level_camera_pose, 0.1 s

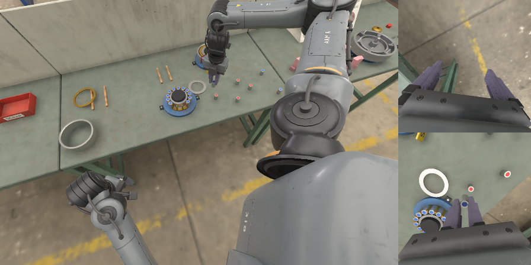R 70 608 569, 0 100 0, 92 0 -39, 19. L -279 651 58, 0 100 0, -29 0 -96, 94. Base. Head -73 64. Camera 736, 0 90 44, 100 0 0
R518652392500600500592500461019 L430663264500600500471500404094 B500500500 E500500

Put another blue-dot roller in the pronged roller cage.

R506652387500600500592500462009 L430663265500600500471500404094
